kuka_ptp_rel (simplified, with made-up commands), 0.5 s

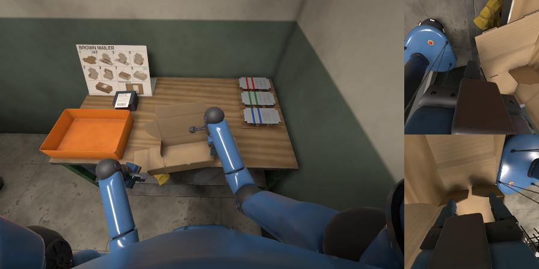R joints -18 19 93 0 -111 102, 518 -71 903, 1 0 -100, -99 -11 -1, 79. L joints 19 -11 117 15 -101 52, 385 264 851, 17 -21 -96, 91 -35 24, 0. Torso joints 712. Base. Head -3 56. Camera 98 -3 1626, 56 -3 -83, -5 -100 0

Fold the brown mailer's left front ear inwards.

R: GRIP(79.5)
L: PTP_REL {A1 -4.94, A2 -1.75, A3 -0.63, A4 3.56, A5 3.03, A6 5.03}
L: GRIP(0.1)
